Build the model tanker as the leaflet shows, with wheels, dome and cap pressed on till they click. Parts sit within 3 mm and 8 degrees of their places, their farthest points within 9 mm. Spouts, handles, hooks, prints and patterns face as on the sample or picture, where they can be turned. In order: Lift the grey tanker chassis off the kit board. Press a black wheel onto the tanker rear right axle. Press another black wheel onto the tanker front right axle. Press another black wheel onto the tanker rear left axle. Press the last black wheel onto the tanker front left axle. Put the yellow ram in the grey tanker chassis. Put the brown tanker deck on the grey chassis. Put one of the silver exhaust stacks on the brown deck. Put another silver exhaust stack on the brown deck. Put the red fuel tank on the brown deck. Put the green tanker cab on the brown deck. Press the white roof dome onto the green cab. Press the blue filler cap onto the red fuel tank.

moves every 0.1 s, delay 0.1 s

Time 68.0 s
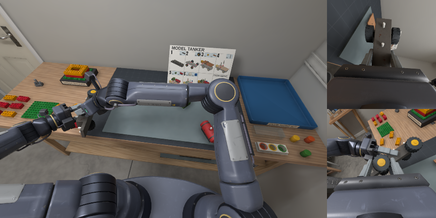C552 R416613338421558519540525588052e541580322 L412629352567526569519404518046e381566249

hold
hold
R501502498
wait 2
R500503499
R501503499
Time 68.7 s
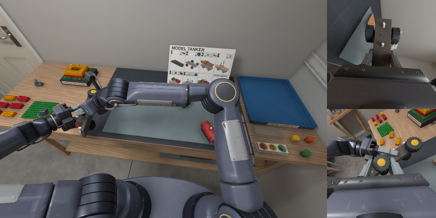C552 R417613338421558520540525588052e541580322 L412629352567526569519404518046e381566249

hold
hold
R501503497
hold
R500502497
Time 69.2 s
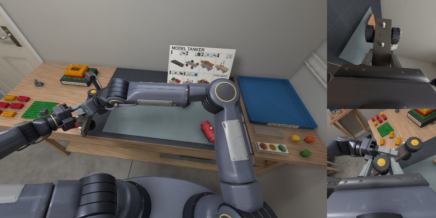C552 R417613338421558520540525588052e541580322 L412629352567527569519404518046e381566249

R499502497
R499502496
R499502497
R498502497
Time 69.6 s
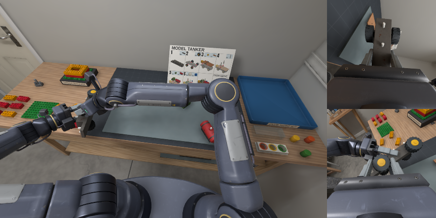C552 R416613338421558520541525588052e541580322 L412629352567526569519403518046e381566249

R498502498
hold
R499503499
R499503500
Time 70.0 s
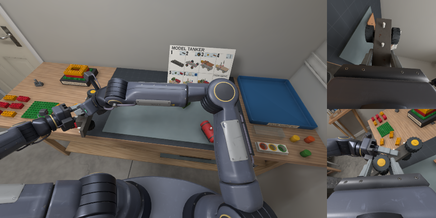C552 R416613338421559520541525588052e541580321 L412629352568526569519403518046e381566249

hold
R499502501
R500503501
R501503502
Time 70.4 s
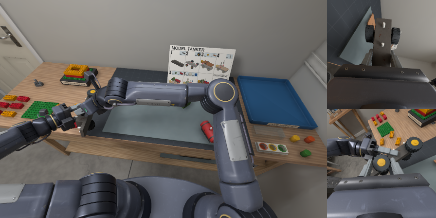C552 R416613338421559519540525588052e540580322 L412629352567526569518404519046e381566249

hold
R501503501
R502504501
R503503500
